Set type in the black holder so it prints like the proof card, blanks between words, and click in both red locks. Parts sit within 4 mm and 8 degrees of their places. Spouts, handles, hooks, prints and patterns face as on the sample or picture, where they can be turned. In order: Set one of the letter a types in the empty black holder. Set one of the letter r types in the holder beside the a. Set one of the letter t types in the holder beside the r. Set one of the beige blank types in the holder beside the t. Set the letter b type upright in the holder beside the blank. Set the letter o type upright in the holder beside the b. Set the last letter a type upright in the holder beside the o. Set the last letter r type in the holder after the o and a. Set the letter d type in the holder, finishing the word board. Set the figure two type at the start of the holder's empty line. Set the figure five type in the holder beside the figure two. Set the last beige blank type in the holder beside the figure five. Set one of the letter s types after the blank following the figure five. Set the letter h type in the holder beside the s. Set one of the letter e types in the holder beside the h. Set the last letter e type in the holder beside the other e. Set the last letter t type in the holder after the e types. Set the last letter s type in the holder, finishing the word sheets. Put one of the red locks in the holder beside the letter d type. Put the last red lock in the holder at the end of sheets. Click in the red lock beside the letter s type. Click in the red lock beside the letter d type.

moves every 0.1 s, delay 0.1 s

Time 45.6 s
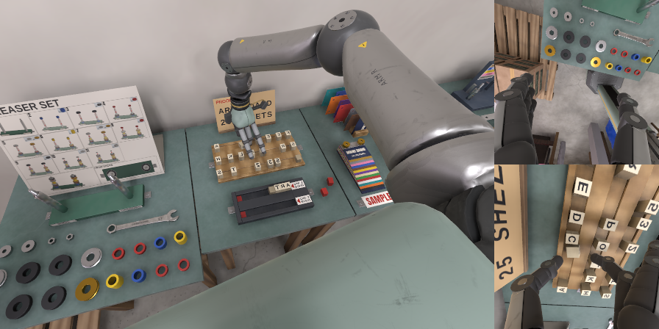C556 R497660382504600493551492415043t500469645i523602629m500530647r477598634e545555343 L372588253501600499592499539126t500576645i523426647m500426647r477426647e385499180 E477556

Rr500504496
hold
Rr500504497
hold
hold
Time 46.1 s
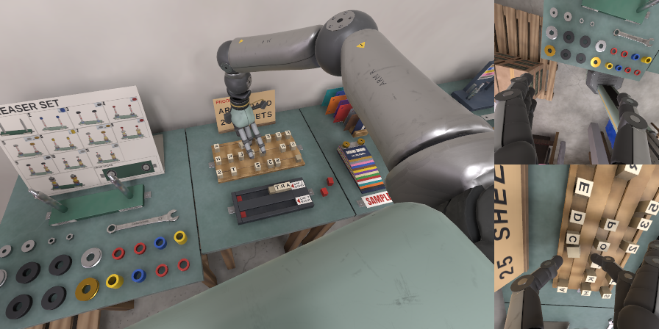C556 R497660382504600493551492415043t500469645i523602629m500530647r477600631e545555343 L372588253501600499592499539126t500576645i523426647m500426647r477426647e385499180 E477556

R501502499500504500500t500503500m500496500
R501506499500509500500t500504499i500499500m500495499r500499500
R501510499500511500500t500502500i500500499m500498500r500500501
R501511499500510500500t500503499m500497499
R501511499501507500500t500501500m500499500
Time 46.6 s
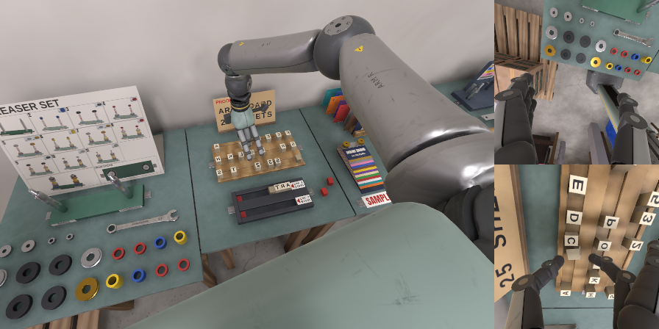C556 R497664382503600492540492409037t500471645i523601630m500526646r477602629e544558343 L372588253501600499592499539126t500576645i523426647m500426647r477426647e385499180 E477556

R501510499i500500501m500499500
R501507499500501501500
R501504499i500500501m500501500
hold
hold
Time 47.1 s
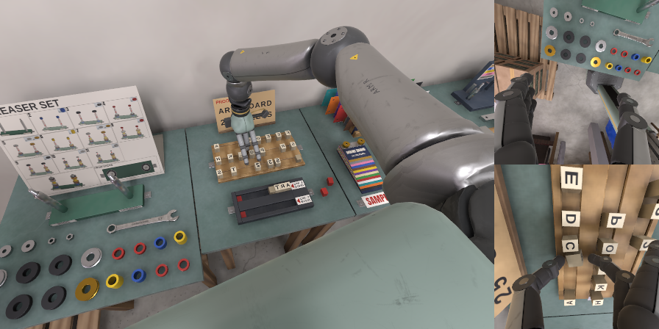C556 R497668382502600493536492407036t500472645i523602629m500526646r477602629e544561342 L372588253501600499592499539126t500576645i523426647m500426647r477426647e385499180 E477556

hold
Rt500503500i500501499m500497500
R501500500t500505500m500496500
Rm500496500
Rt500505500m500496500
Rt500505500m500496500
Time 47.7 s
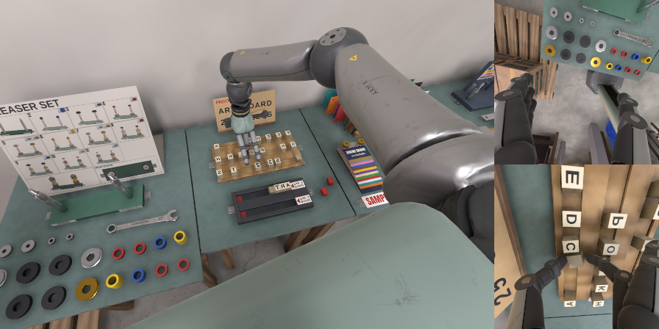C556 R497668382502600493536492407028t500477645i523601630m500522646r477602629e544561342 L372588253501600499592499539126t500576645i523426647m500426647r477426647e385499180 E477556

Rt500505500m500496500
Rt500505500m500496500
Rt500502500m500496500
Rt500502499i500501499m500496499
Rt500506497i500499501m500490496r500497503
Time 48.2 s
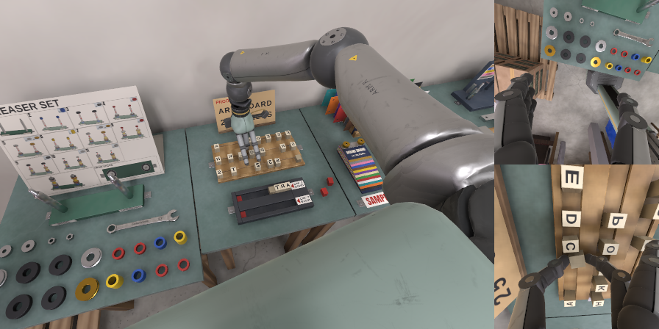C556 R497668382502600493536492407021t500480645i523601630m500519647r477602629e544561342 L372588253501600499592499539126t500576645i523426647m500426647r477426647e385499180 E477556

Rt500510496i500495504m500484494r500494505
Ri500492506r500494505
Rt500510497i500493506r500494505
Ri500494505r500494505
Ri500493504r500493505
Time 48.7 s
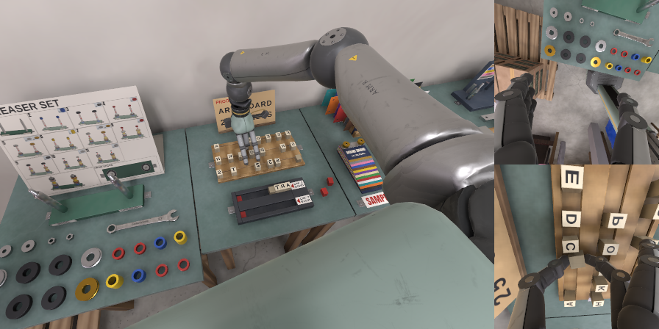C556 R497668382502600493536492407019t500481644i523594637m500518646r477595635e544561342 L372588253501600499592499539126t500576645i523426647m500426647r477426647e385499180 E477556

Rr500493505
Ri500497502r500493504
Rr500493504
R502497499
R502494499m500485494r500494503
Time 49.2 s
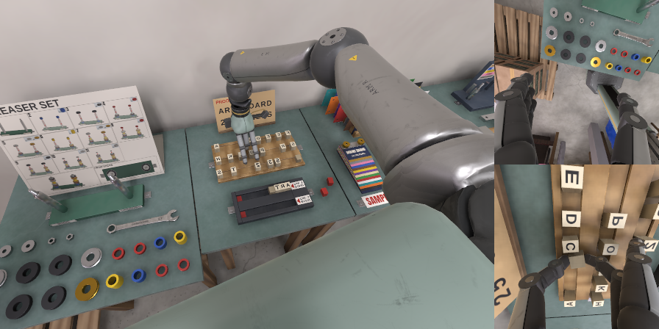C556 R497668382502600493536492407019t500481644i523586642m500518646r477585642e544561342 L372588253501600499592499539126t500576645i523426647m500426647r477426647e385499180 E477556

R501489499
R501485499r500495502
R501482499
R501483497r500497501
R502487493500497500500
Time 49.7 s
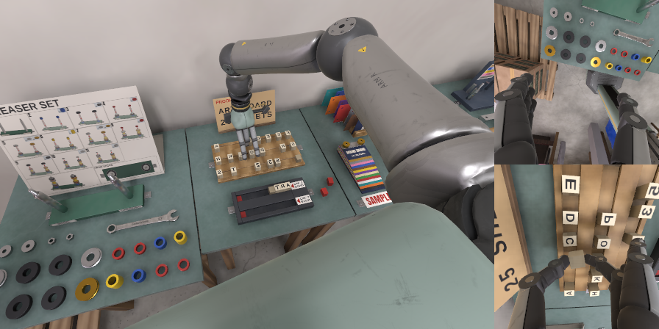C556 R497660381502600493536492407019t500481645i523586642m500518646r477579644e546556343 L372588253501600499592499539126t500576645i523426647m500426647r477426647e385499180 E477556

R503493484500493500500
R505497475500489500500e513490502
R505498467500485500500
R506499463499483500500
R506499462499483500500
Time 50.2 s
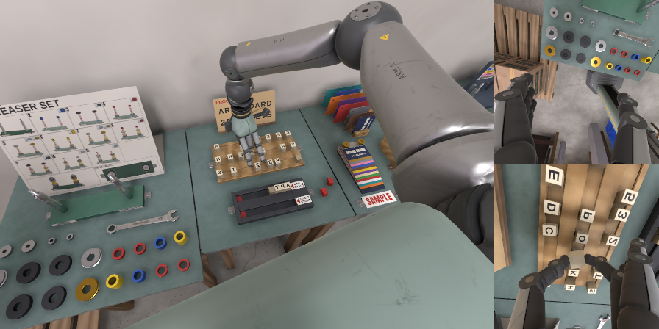C556 R499659368504600494556492417019t500481645i523587642m500518646r477578645e555551343 L372589253501600499592499539126t500576645i523426647m500426647r477426647e385499180 E477556

R505500460499482500500
R505500461500482500500
R505500461500482500500
R505500461499483500500
R506500461499483500500
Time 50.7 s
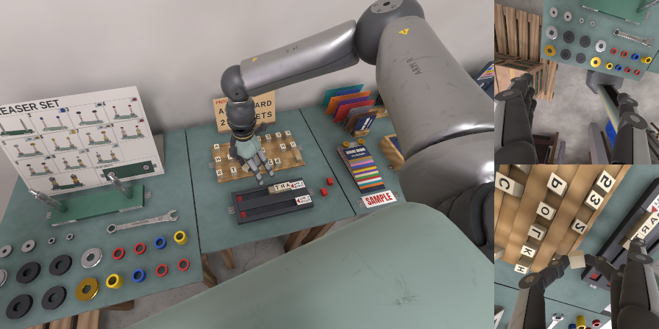C556 R501659346506600495580492441019t500481645i523587642m500518646r477578645e560550343 L372589253501600499592499539126t500576645i523426647m500426647r477426647e385499181 E477556

R506500462500483500500
R506501461500483500500e497497500
R505501462499483500500
R504500468499485500500
R504501474500488500500
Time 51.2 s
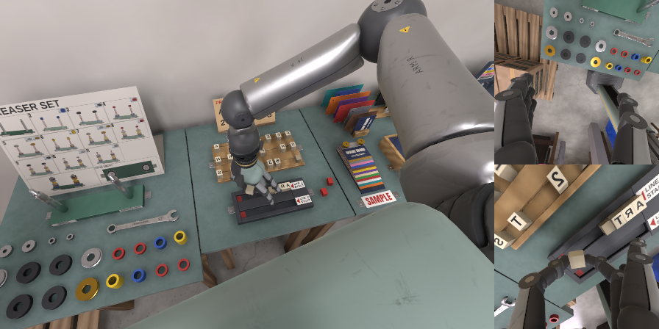C556 R504660327507600497594492468019t500481645i523587642m500518646r477578645e559549343 L372589253501600499592499539126t500576645i523426647m500426647r477426647e385499181 E477556

R503501482500492500500
R502500490
R501499496500499500500
hold
hold
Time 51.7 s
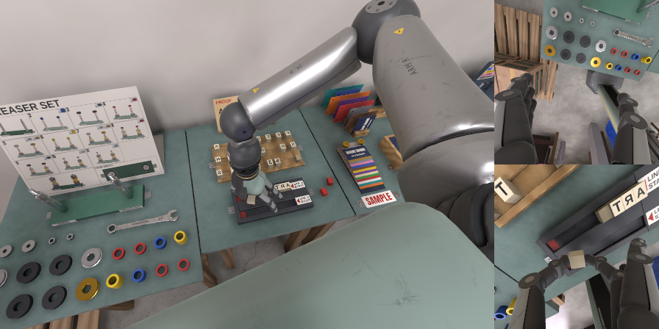C556 R504660322508600498597492475019t500481645i523587642m500518646r477578645e558549343 L372589253501600499592499539126t500576645i523426647m500426647r477426647e385499181 E477556

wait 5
R501500500
hold
hold
hold
R501503500500500501500
R501507500501500502500
R501510500501500503500
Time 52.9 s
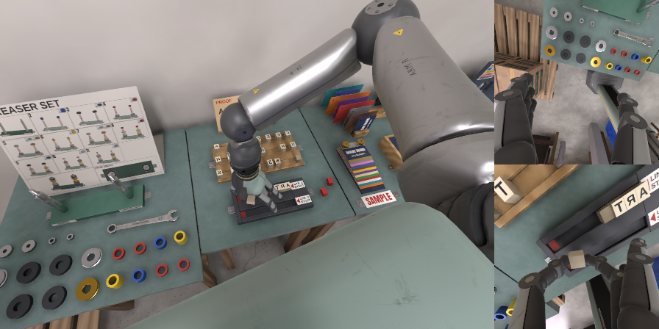C556 R504662322507600498597493475019t500481645i523587642m500518646r477578645e558551344 L372589253501600499592499539126t500576645i523426647m500426647r477426647e385499181 E477556

R501510501
R501509500
R500508499
R500505500500500501500
R501503500
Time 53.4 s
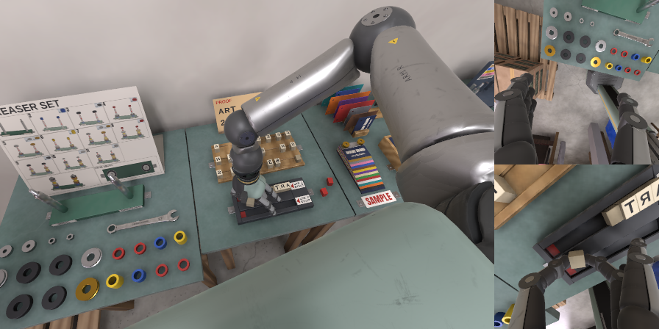C556 R504666322504600499597495475019t500481645i523587642m500518646r477578645e559554343 L372589253501600499592499539126t500576645i523426647m500426647r477426647e385499181 E477556

hold
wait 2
Rt500507498m500488496
R501501500t500502499i500501500m500496499
Rt500499500m500501500
hold
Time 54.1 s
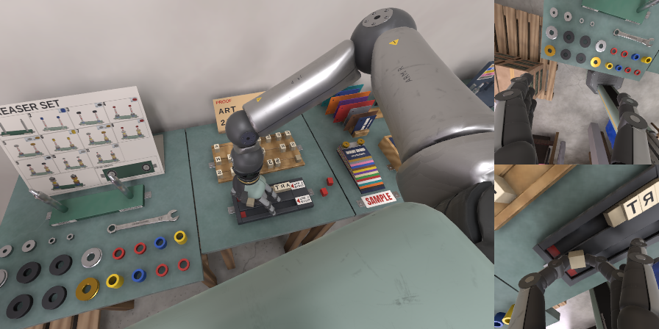C556 R504667323504600499597496475020t500481644i523587641m500519646r477578645e559554344 L372589253501600499592499539126t500576645i523426647m500426647r477426647e385499181 E477556

Rt500499500
R501499499t500499500m500501500
R501496499t500496500m500503500
R501492499t500491500i500505497m500507500r500508496
R501487499t500490500i500510493m500509500r500514493
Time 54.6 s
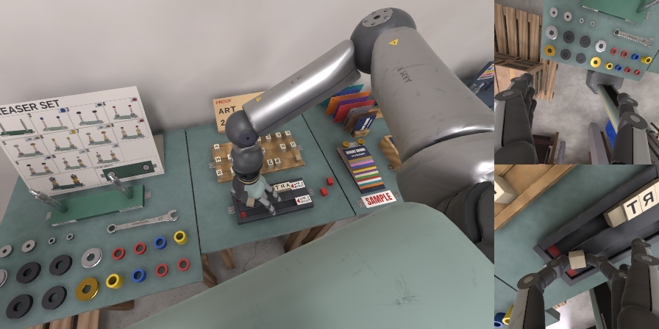C556 R504666323504600498597496475025t500478645i523587641m500521646r477578645e560553343 L372589253501600499592499539126t500576645i523426647m500426647r477426647e385499181 E477556

R501485500i500510493m500506500r500514492
R501486500499503500500i500510492r500516490
R502490499497506501500i500505496m500501500r500512491
R502495500496510501500i500505496r500509493e511497500
R502498501495514502500i500503497r500505496e513500499
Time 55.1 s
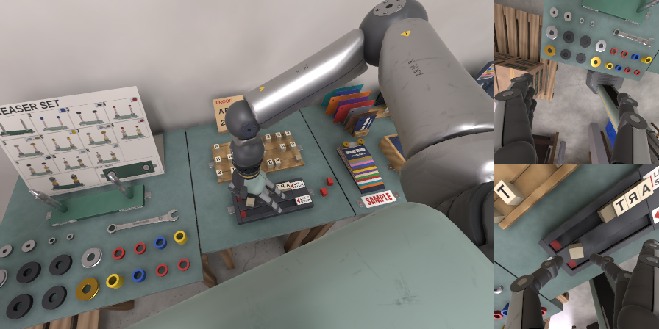C556 R504660322503600496595496469041t500470645i523600632m500528646r477599632e563550343 L372589253501600499592499539126t500576645i523426647m500426647r477426647e385499181 E477556

R503499501494516503500
R503500499494516503500i500503497
R503500499494517503500
R503500499494517504500
R503500499494516505500
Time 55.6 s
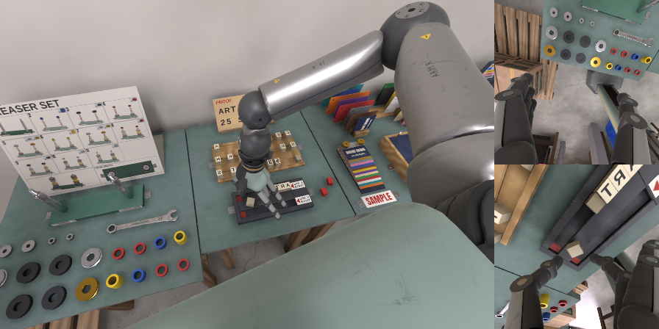C556 R505659322495599485582495443041t500469645i523600632m500529646r477602629e574553341 L372589253501600499592499539126t500576645i523426647m500426647r477426647e385499181 E477556

R502500500494516505500i500504496
R503500500495516505500
R503500499495516505500
R503499498496516505500
R503500498496517506500
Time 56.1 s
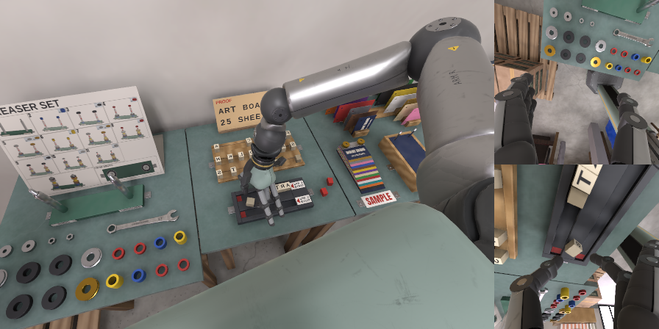C556 R505659322481596478561495421041t500469645i523600631m500529646r477602629e587557337 L372589253501600499592499539126t500576645i523426647m500426647r477426647e385499181 E477556

R503500499496517506500
R503500499497516506500e522504489
R502500499497516507500
R502500498497516507500
R503500498498516507500
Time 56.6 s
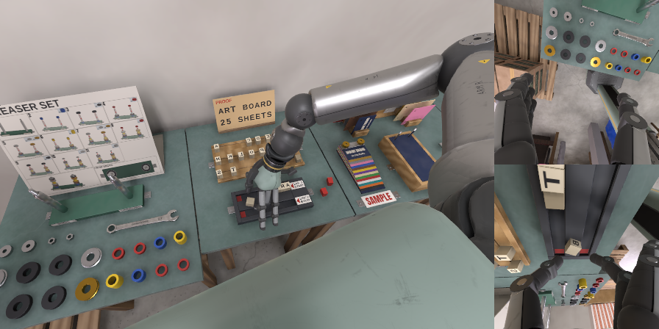C556 R506660322463591481535494406041t500469645i523600631m500529646r477602629e600560331 L372588253501600499592499539126t500576645i523426647m500426647r477426647e385499181 E477556

R503500498499516507500
R503500498499516507500
R502499498499516507500
R502500498499516507500
R502500497500515507500
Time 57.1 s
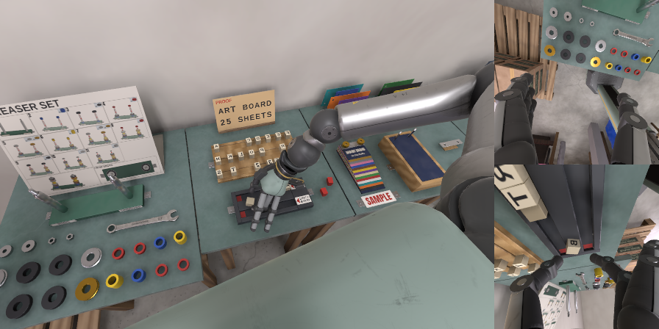C556 R506660322448585492506494400041t500469645i523600631m500529646r477602629e612563321 L372588253501600499592499539126t500576645i523426647m500426647r477426647e384499181 E477556

R502500498500512505500
R502500499500508504500
R501500499501505503500
R501499499501503501500
R500499499
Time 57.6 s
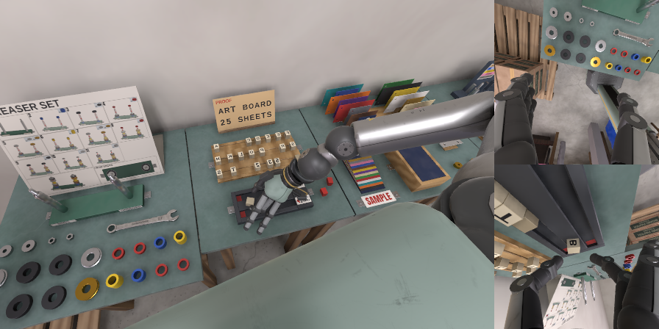C556 R507660322441581502489494401041t500469645i523600631m500529646r477602629e616565317 L372588253501600499592499539126t500576645i523426647m500426647r477426647e384499181 E477556

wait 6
R500499499
hold
R500499499
hold
hold
R500505499t500503500i500502498m500497500
R501510500t500504500m500495500
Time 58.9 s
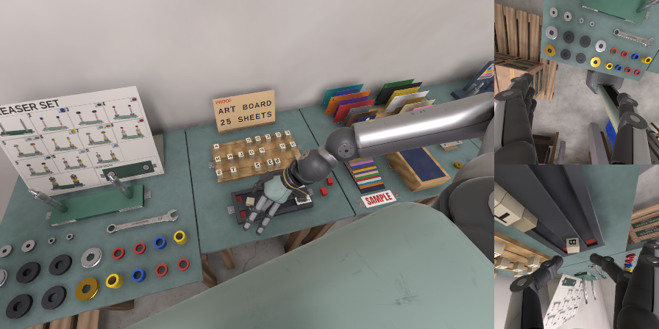C556 R506660322441581502488494401041t500469645i523600631m500528646r477602629e616565317 L372588253501600499592499539126t500576645i523426647m500426647r477426647e384499181 E477556

R501512500500499500500t500504500
R501512500t500504500i500503497m500495500
R501510499t500504500m500495500
R501506499t500504500m500495500
R500502499t500504500m500495500
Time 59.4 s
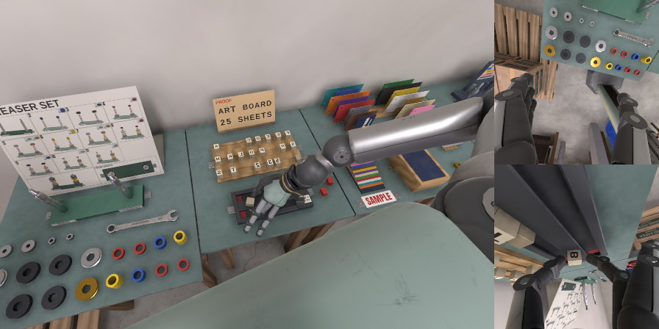C556 R507666322441581502489494401028t500475645i523599632m500521646r477602629e614568318 L372588253501600499592499539126t500576645i523426647m500426647r477426647e384499181 E477556

Rt500504500m500495500
Rt500504500m500495500
Rt500504500m500495500
R501496500t500504500m500495500
R501493500t500502499i500503497m500496498e501494501
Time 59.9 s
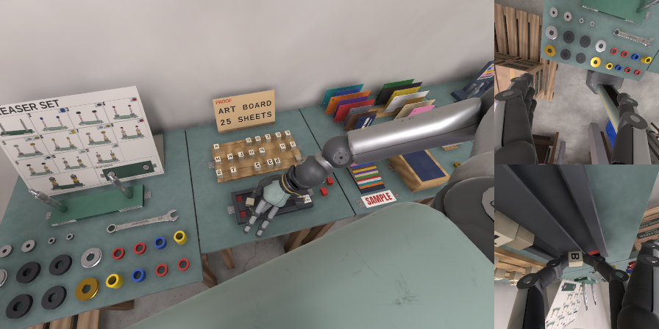C556 R507666322441581502489494401019t500479645i523599632m500516647r477602629e614568318 L372588253501600499592499539126t500576645i523426647m500426647r477426647e384499181 E477556

R501489499t500505498i500501499m500490496r500498502
R500487499t500509497i500498502m500484493r500494505
R500488499499499497500t500510497i500495504r500492506
R500491500499498494500t500511496i500494504r500493506
R498494501499496490500i500494504r500494505
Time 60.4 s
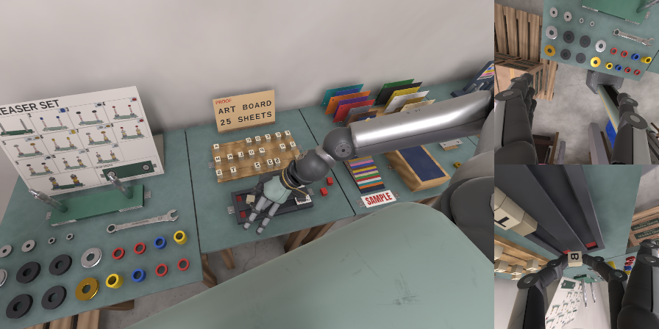C556 R507660322445583500490494401017t500480645i523594637m500514646r477595635e613564320 L372588253501600499592499539126t500576645i523426647m500426647r477426647e384499181 E477556

R498497500499495487500i500495503r500493504
R498498501499494485500i500493504m500485494
R499499501499494484500
R499499500499494484500i500493504
R499498499500494484500i500494503e454489525
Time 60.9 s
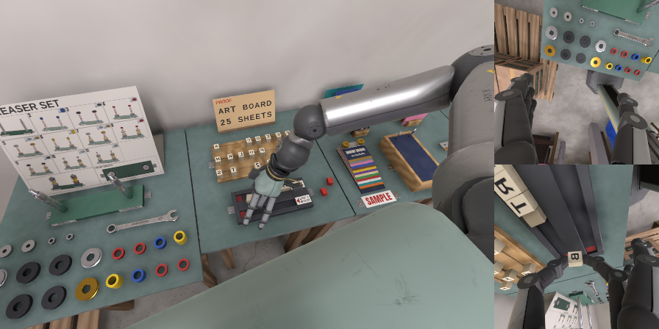C556 R506660322469595494499493400016t500480644i523585642m500514646r477584643e596561332 L372588253501600499592499539126t500576645i523426647m500426647r477426647e385499181 E477556

R498498500500495484500
R498499500501495484500i500496502
R499499500501494484500i500496502
R499499500501494483500
R499499500501494484500e446491510
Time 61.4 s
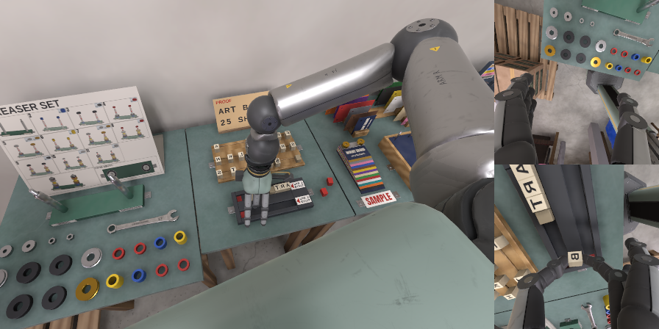C556 R506660322500600493508493401016t500480644i523579645m500514646r477584643e571556342 L372589253501600499592499539126t500576645i523426647m500426647r477426647e385499181 E477556

R498499499501494484500e445488506
R499499499502495484500e444485503
R499500499502495485500e444484498
R499500500502494485500e445487494
R499499500502494486500e447488490
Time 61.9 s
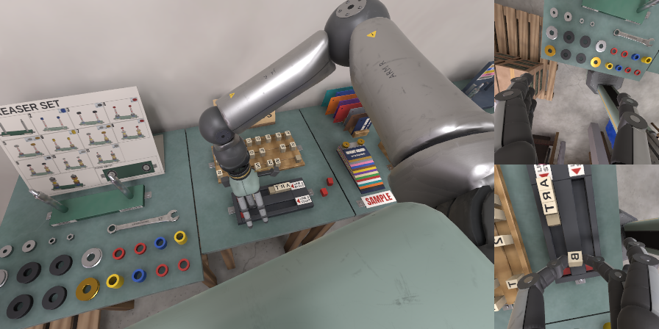C556 R506660322529596498516493402016t500480644i523578645m500514646r477584643e541549342 L372589253501600499592499539126t500576645i523426647m500426647r477426647e385499181 E477556

R500499499502496488500
R501499500502497492500e470496491
R501500499501498495500e477494492
hold
hold
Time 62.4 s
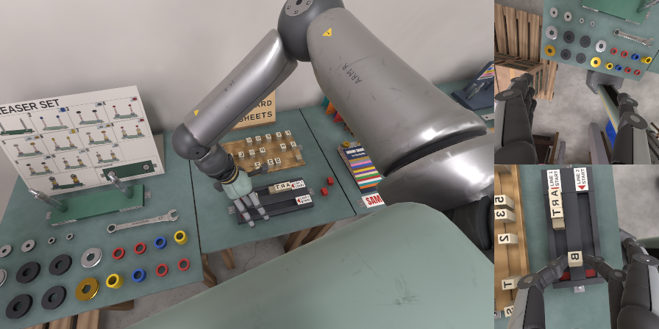C556 R506659323543590502520493402016t500480644i523578645m500514646r477584643e526545338 L372588253501600499592499539126t500576645i523426647m500426647r477426647e385498181 E477556

R501500500500500500500
R501500500
hold
hold
R502503499
R503507499e495503498
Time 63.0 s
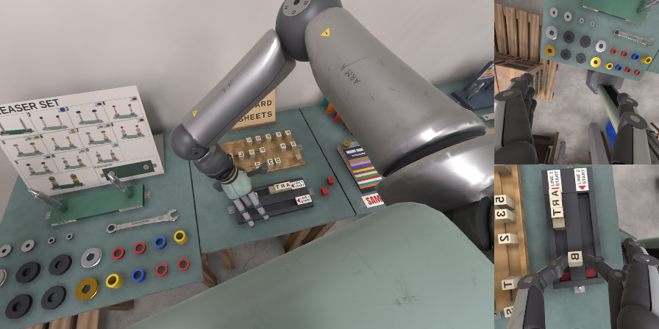C556 R506660323543590502520493402016t500480644i523578645m500514646r477584643e526545338 L372588253501600499592499539126t500576645i523426647m500426647r477426647e385498181 E477556

R503509499e496504499
R502508499
R502506499
hold
R499501499
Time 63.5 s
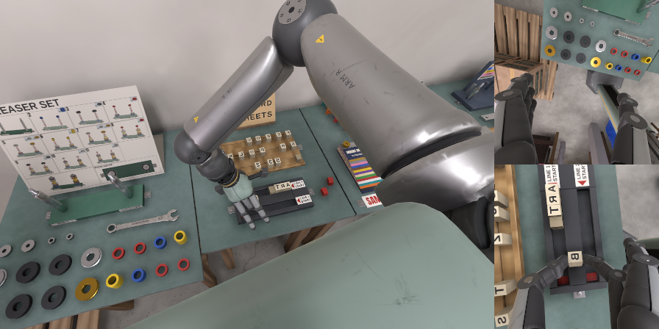C556 R506664322543590502520493402016t500480644i523578645m500514646r477584643e525547338 L372588253501600499592499539126t500576645i523426647m500426647r477426647e385498181 E477556

R497501498
R497501498
R497502498
R498502499
R498502499
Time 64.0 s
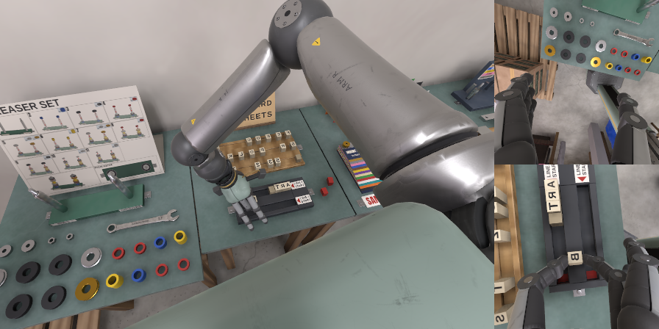C556 R505664322543590502520493402016t500480644i523578645m500514646r477584643e523548337 L372588253501600499592499539126t500576645i523426647m500426647r477426647e385498181 E477556

hold
hold
hold
Rt500505499m500492498r500503498
R501502500t500499500m500499500r500501500
Rm500501500
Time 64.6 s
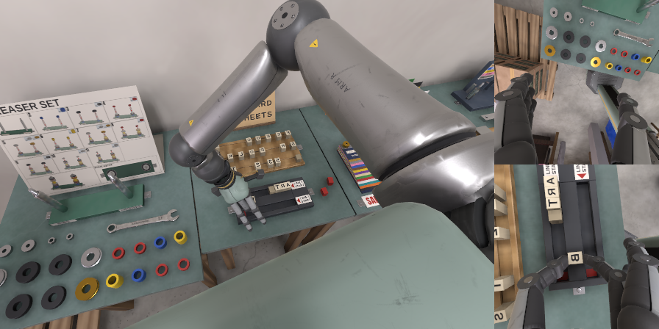C556 R504665322543590502520493402017t500480644i523578645m500515646r477583644e522548337 L372588253501600499592499539126t500576645i523426647m500426647r477426647e385498181 E477556

hold
Rt500499500m500500499
Ri500502499m500501500
Rt500494500i500506497m500506500r500504497
Rt500489500i500514492m500513500r500511493
R502499499500500501500t500489500i500514492
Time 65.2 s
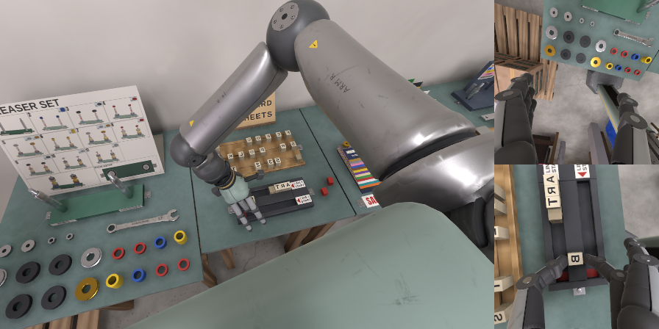C556 R504665322543590502520493402025t500476645i523581644m500519646r477585642e523549337 L372588253501600499592499539126t500576645i523426647m500426647r477426647e385498181 E477556

R502499499500500503500t500494500i500513491m500508500r500511492
R502498500499500507500t500498500i500512491r500509493
R504496501497500511500t500501500i500510492r500508494
R505495501496500514500i500507495
R505496500496500515500i500504497r500503497e548498510
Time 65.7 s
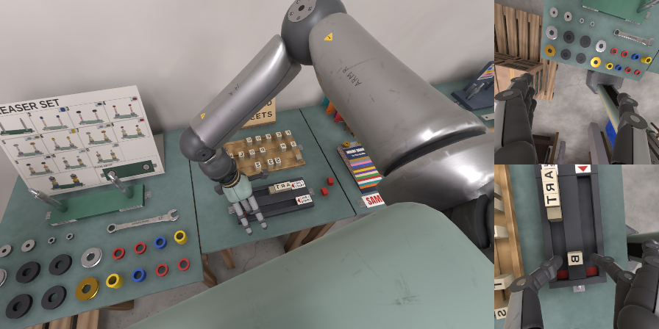C556 R505664322531595500521493403042t500469645i523600631m500529646r477601631e536546341 L372588253501600499592499539126t500576645i523426647m500426647r477426647e385498181 E477556

R504496500496500516500e554504508
R504496500496500516500e553506504
R504496500497500513500r500504497e544505501
R503497500498500509500e532502500
R502498499499500506500r500503497
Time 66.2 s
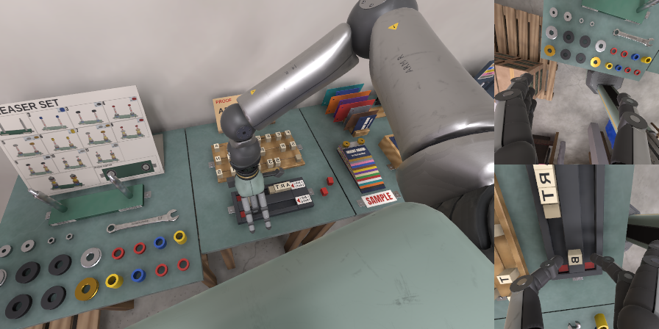C556 R505663322506600493523492403042t500469645i523603629m500529646r477601631e560547343 L372588253501600499592499539126t500576645i523426647m500426647r477426647e385498181 E477556

Rr500501499
hold
hold
hold
hold
